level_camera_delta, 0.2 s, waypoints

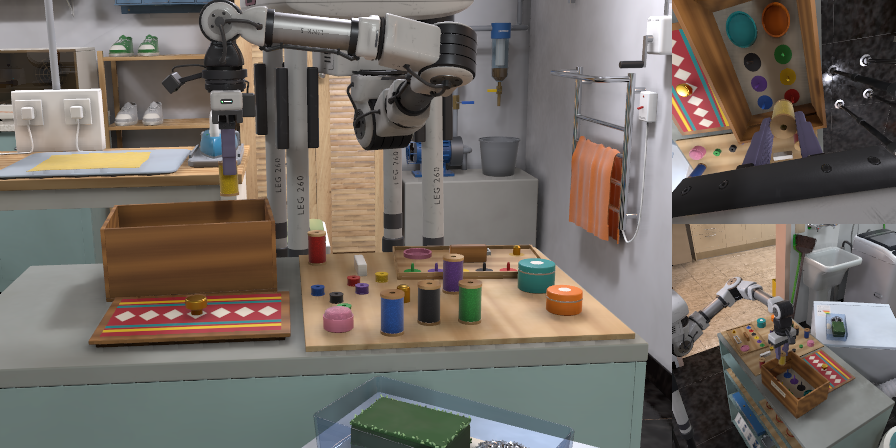R -174 208 1306, 0 100 1, -14 -1 99, 29. Base. Camera 390, 0 23 97, 100 2 0

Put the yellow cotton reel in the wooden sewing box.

R476538514500500500471 B500500500
